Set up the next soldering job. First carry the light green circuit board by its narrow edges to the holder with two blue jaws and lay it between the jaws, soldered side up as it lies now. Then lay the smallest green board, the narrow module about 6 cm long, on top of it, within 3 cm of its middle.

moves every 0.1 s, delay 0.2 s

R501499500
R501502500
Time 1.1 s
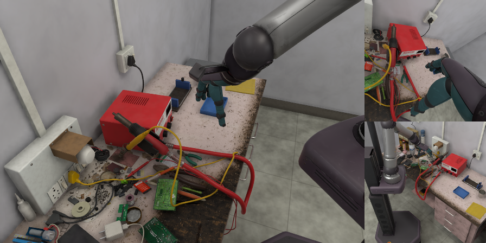C540 R517606386500600500459500591096t515488623i521606624m504606625r487607622l472604602e598496358

R501507500e499508500
R501516500e500516500
R501524500e499524500
R501531500e496527500
R501532500e496528500
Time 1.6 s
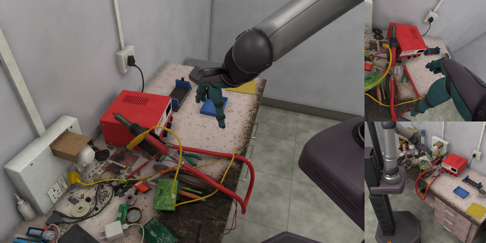C540 R517608386500600500459500591096t515488623i521606624m504606625r487607622l472604602e598498358

R502530500e498528500
R502528500e500528500
R501527500e500528500
R501527500e500528500
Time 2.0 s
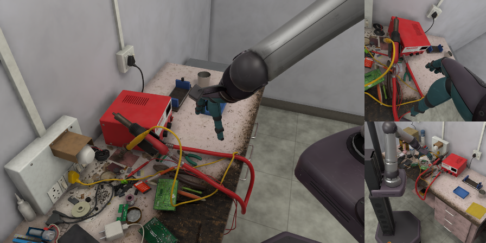C540 R517619386500600500459500591096t515488623i521606624m504606625r487607622l472604602e597507358

R501527500e500528500
R501526500e500528500
R501523500e502527500
R501517500e505524500
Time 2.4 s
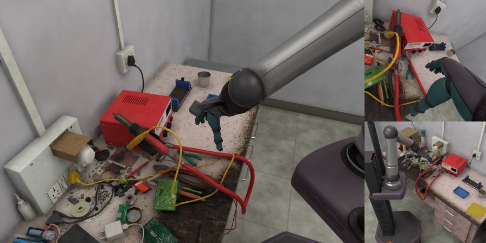C540 R517627386500600500459500591096t515488623i521606624m504606625r487607622l472604602e597517358

hold
hold
hold
hold
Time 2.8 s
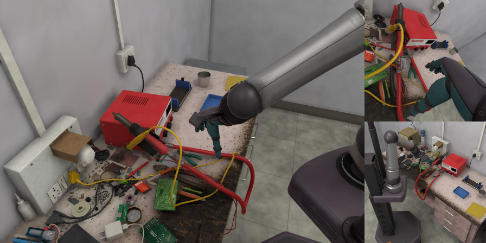C540 R517634386500600500459500591096t515488623i521606624m504606625r487607622l472604602e598525358

hold
Rr500497501
Ri501500500m501500500r500476499l501488505
Ri502500500m502500500r501442481l505457504
Rr502440455l507437481
Rr502462451l505450456
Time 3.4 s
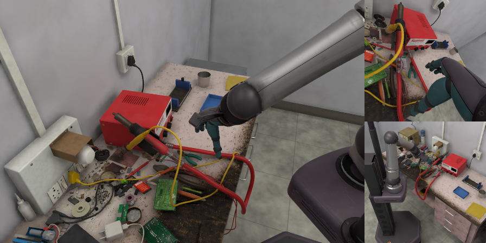C540 R517634386500600500459500591096t515488623i521606624m504606625r487600623l472602604e598525358

Ri501500500r502489467l503477458
hold
Rl500501491
R501501499500499500500t500504501i500493501m500495500r500500495l500501495
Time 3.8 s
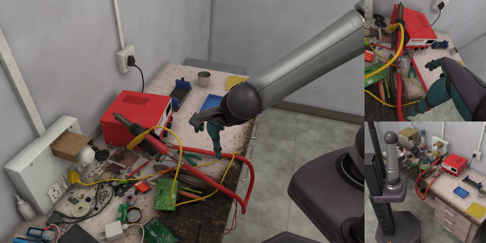C540 R517634386500600500459500591096t515488623i523606624m506606625r489540573l478538569e598525358

R500504497500494500500
R499507494500489500500t500504501m500495500
R498510491500484500500t500504501m500499500
R497512489500481500500t500511502i500496501m500496500r500500499l500500499
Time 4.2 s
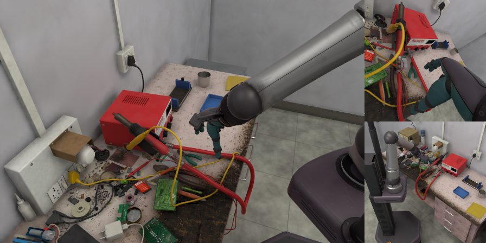C540 R517635386500600500459500591096t515490624i524601625m506604625r490540568l478539560e598525358

R497514488500479500500t500503501i500499500m500499500r500501500l501500500
R496515486501477500500t500509502i500495501m500495501r500501498l500500499
R496516486501476501500t500496499i500502500m501499500r500500501l500500501
R496516485502475501500
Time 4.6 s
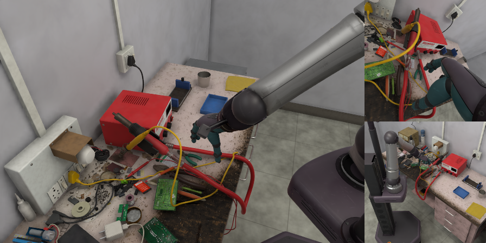C540 R516639382501600500441500580084t515499626i523596626m506599625r490540566l479539559e598525358

R496516485502476501500t500495498r500500501
R496516485503476501500i500501499m500501500
R496517485503477501500
R495517486504478501500
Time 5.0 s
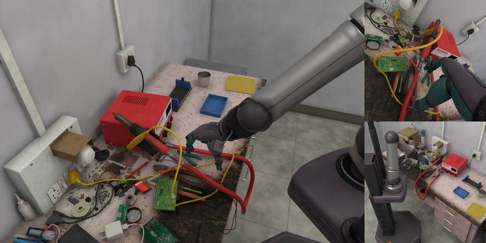C540 R514644378500600503421498561087t515496625i523598626m507598625r490540566l478539560e595526358

R495517486504479501500
R494517487503480501500
R492518487503480501500
R489520488502481502500
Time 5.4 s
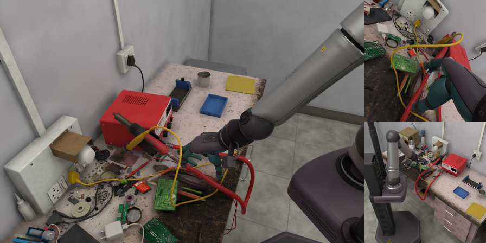C540 R512650373498600507408495539088t515495624i524598625m507599626r490540566l478539560e590527357

R484524489501483503500
R479525492500485503500e466520545
R478523496e468522543
R481519499500494502500
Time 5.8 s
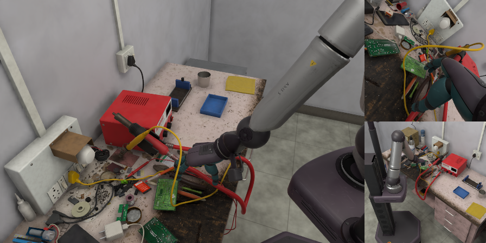C540 R508657370495599509402493518088t515495624i524598625m507599626r490540566l478539560e582530365

R488511500
hold
R499501500
hold
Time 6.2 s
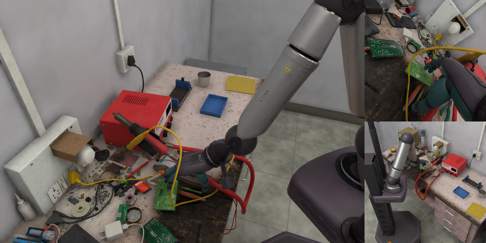C540 R501664369492599508401492509088t515495624i524598625m507599626r490540566l478539560e573536377

hold
hold
hold
R502499500
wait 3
R491503500t500502501i500498501e492506505
R480508500t500508501i500495501m500497500r500500499l501500499e483513509
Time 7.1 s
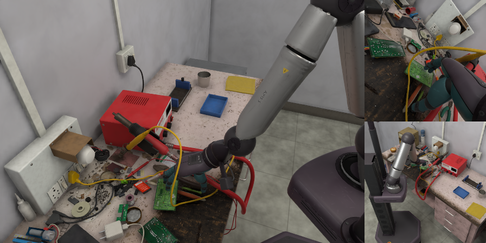C540 R501664369492599508401491508088t515495624i524598625m507599626r490540566l478539560e572537377

R469513501t500502500i500498500r500499500l501500500
R465515501499500500500t500509501i500496500m500496500r500500499l500500499
R470517500499500499500t500499500i500501500m500499500r500500501l500500501
R477519499t500498500
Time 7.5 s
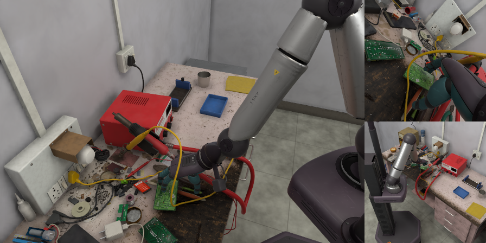C540 R496666369492599508401491508080t515500625i523594626m507596625r490540566l479539559e568540379

R487519499499500498500m500501500
R494517499t500497499
R498511499l500500499
hold
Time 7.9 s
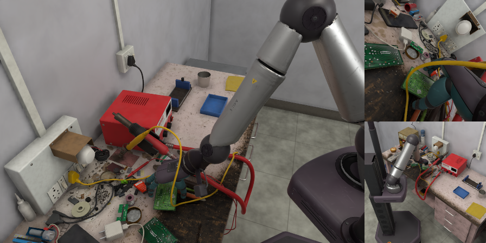C540 R487673369494600507401493508081t515499625i524595626m506595625r490540567l479539560e560547381

hold
hold
hold
Rt500507500i500496500m500494500
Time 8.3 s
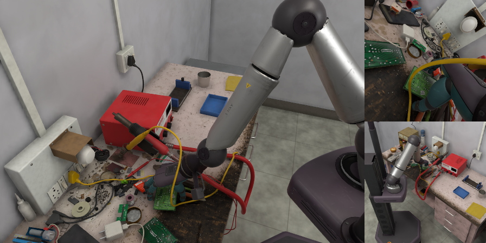C540 R486676369495600507401494508083t515498624i524595626m506596626r490540567l479539559e558549382

Rt500513500i500490500m500488500
Ri500490500m500488500
R501500500t500505500i500492500m500495500
Rt500504500i500497500m500497500
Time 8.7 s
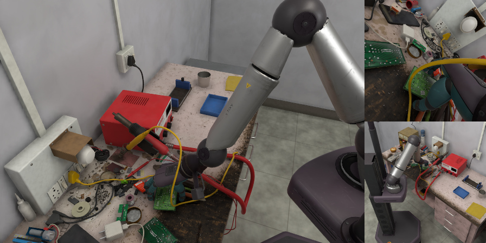C540 R486676369495600507401494508073t515503624i524591626m506590626r490540567l479539559e558549382

Rt500501500i500502499m500499499r500500499
Rt500506500i500500499m500497499r500500498l500500499
Ri500499500r500500497l501500497
Rt500507500i500497500m500496500r500500497
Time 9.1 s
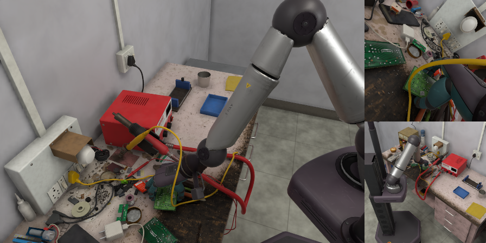C540 R486676369495600507401494509062t515508624i524585626m506584625r490540566l479539559e558549382

Rt500507500r500500497
Rm500497500r500500497l500501498
Rt500507500i500497500r500500497
Rm500498500l500501498
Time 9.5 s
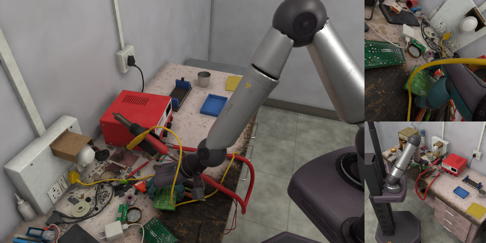C540 R486676369495600507401494509059t515510624i524584625m506582625r490540563l479539557e558549382

Rr500501498
Rm500498500
hold
R499497502t500505500
